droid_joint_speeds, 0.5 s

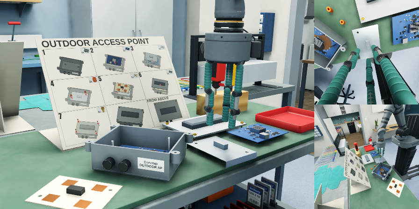R joints -51 49 18 135 -7 30 146, 420 130 101, 1 0 -100, 47 -88 1, 43. Torso joints 800. Camera -75 696 314, 77 -59 -24, -60 -80 1

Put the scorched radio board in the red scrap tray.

[-0.10, -0.41, 0.19, -0.45, -0.09, 0.31, -0.22, 0.59, 0.000]
